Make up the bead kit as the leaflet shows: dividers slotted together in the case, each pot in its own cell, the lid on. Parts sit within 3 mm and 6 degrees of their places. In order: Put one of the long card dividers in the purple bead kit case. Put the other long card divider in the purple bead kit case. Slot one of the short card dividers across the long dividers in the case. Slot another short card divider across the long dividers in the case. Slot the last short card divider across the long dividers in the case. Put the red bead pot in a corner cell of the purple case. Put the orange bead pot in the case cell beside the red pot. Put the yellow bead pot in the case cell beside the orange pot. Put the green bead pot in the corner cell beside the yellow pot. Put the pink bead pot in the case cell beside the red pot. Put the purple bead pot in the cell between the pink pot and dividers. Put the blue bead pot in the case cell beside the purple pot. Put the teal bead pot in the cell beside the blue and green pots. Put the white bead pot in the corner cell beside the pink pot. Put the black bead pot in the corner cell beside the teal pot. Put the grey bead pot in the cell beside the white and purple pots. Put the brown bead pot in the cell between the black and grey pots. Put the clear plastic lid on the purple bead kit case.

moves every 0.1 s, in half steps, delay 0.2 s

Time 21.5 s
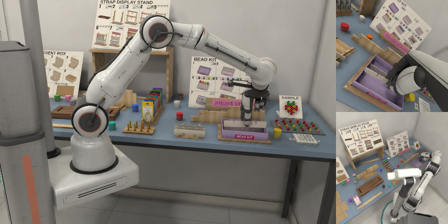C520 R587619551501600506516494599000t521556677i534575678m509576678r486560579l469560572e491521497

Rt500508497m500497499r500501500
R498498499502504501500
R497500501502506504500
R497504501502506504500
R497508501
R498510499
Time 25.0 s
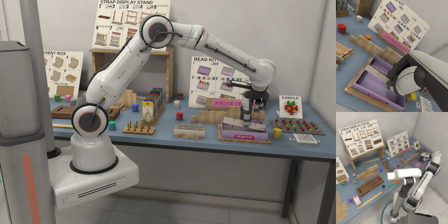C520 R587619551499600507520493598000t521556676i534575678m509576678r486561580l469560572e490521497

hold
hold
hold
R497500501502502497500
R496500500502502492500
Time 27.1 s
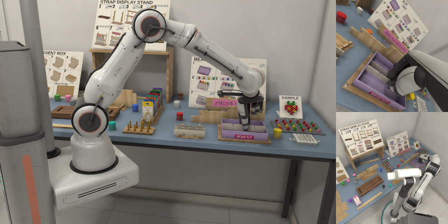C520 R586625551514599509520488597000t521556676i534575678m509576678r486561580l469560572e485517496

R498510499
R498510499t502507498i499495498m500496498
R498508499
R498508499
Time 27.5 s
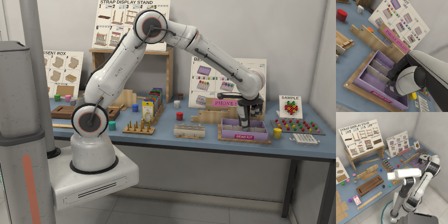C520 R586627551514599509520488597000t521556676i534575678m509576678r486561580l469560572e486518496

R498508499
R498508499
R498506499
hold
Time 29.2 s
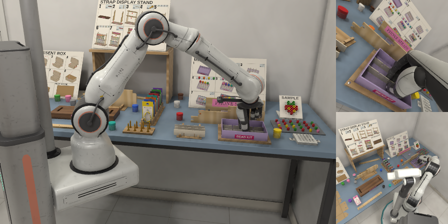C520 R586630551514599509520488597009t521552676i534582678m509581678r486559584l469557577e487518496

R498466499r500500503l501500502
R496444500l501500502
R492432502r500500503l501500502
R474436505498500503500r500500503l500500502
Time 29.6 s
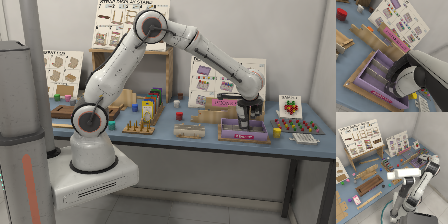C520 R586624551514599509520488597009t521552676i534582678m509581678r486558589l469556581e484517496

R449448512497498505500r500500503l500500502
R423464517497498505500r500500503l500499502
R406476521496498507500r500499502l501499501
R402486521496498507500l501499501
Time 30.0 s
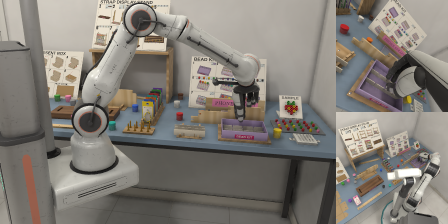C520 R576613553512599508519490598009t521552676i534582678m509582678r486558593l469556584e474510496

R399492521495498509500
R397496520495496509500
R396500522495496509500
R396506522498498508500
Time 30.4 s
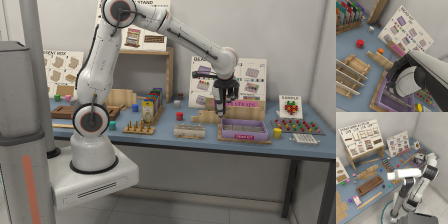C520 R554611558507600504518494598009t521552676i534582678m509582678r486557594l470555585e458505494

R402512521498498508500
R412524520495496509500
R435538515496498507500
R460546509499498506500
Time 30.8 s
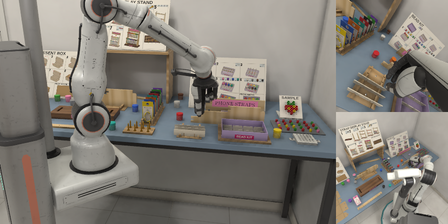C520 R532614563503600501517498599009t521552676i534582678m509582678r486557594l470555585e446502492

R485542502
R496530500
R501512498
R501502498
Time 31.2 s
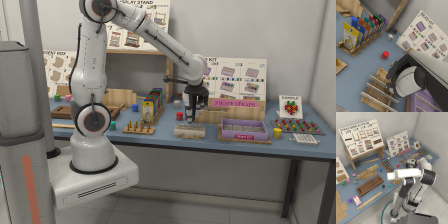C520 R527623564500600500516500599009t521552676i534582678m509582678r486557594l470555585e448503493

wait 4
R501498498
hold
hold
hold
R499506497
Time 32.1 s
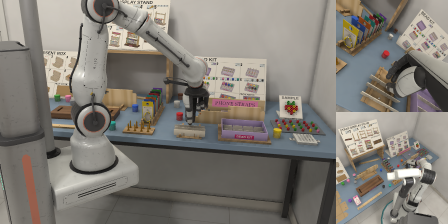C520 R527623564500600501516499599009t521552676i534582678m509582678r486557594l470555585e448503493

R499516497
R498522499
R498524499
R498520499
R501514498
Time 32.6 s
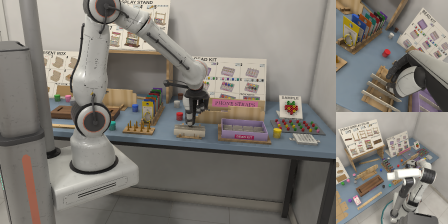C520 R527627564500600501516499599009t521552676i534582678m509582678r486557594l470555585e451503495

hold
hold
R498498499
hold
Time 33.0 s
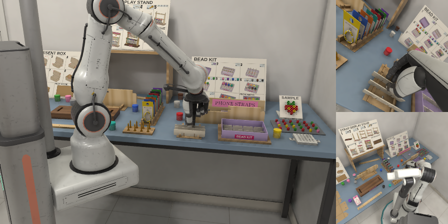C520 R527629564500600501516499599009t521552676i534582678m509582678r486557594l470555585e452503495

hold
R499498497t501502500i500496499m500496499
R499498495t501504500i500494499m500494499
R499500495t500504500i500494500
R499496497t500504500i500496500m500495500
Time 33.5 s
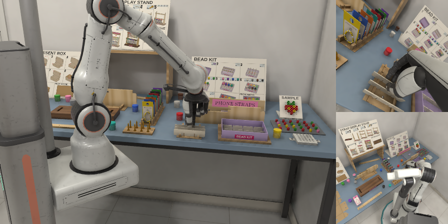C520 R527629563500600501516499599005t521553676i534580678m509579678r486557594l470555585e452503495

R499482497t500501500i499500500m499500500
R499466497498502499500t501504498i499499499m499499499r499501498l500501498
R504450498500508500500t501507497i499498499m499498498r500500496l501500496
R508442498500514500500r500500496l501501496
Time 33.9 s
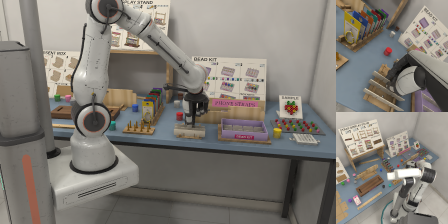C520 R527627563500600501516499599000t521555677i533576678m509576678r486557594l470555585e449503494

R524448495500524500500m500497499r500500496l501501496
R538460495500532500500i499497499r500500496l501501496
R552470494502536501500r500500496
R557476494501536498500r500501496l500501497
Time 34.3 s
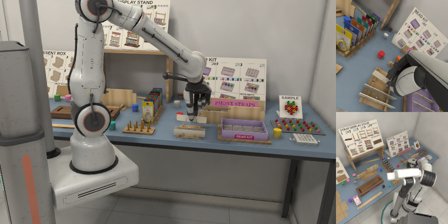C520 R531616562500600501530499595000t521556676i533576678m509576677r486557589l470557579e443502491

R560484494501536498500i500497499r500501496l500501497
R560488494501534498500
R561490492500536496500t500506499r499501497l500501497
R561490492500536496500
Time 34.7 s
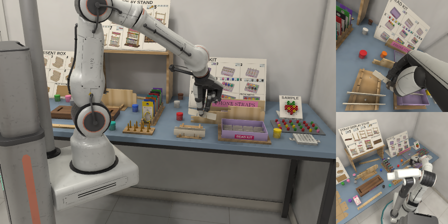C520 R544612561500600502555499583000t521556676i533576678m509575677r486558583l470558575e445502492

R561492492500536496500r499502498
R561494492499536497500
R560492494499534497500
R561494495500536496500r500502498l500501499
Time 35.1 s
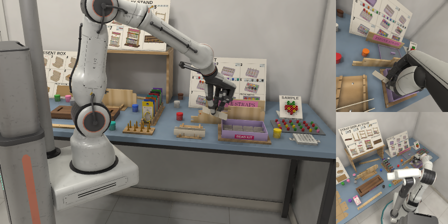C520 R557610560501600502576498565000t521556676i534576678m509576678r486559581l469559573e450503494

R562496493500536496500
R561496492499536497500
R561498492498536496500
R560500494498534496500
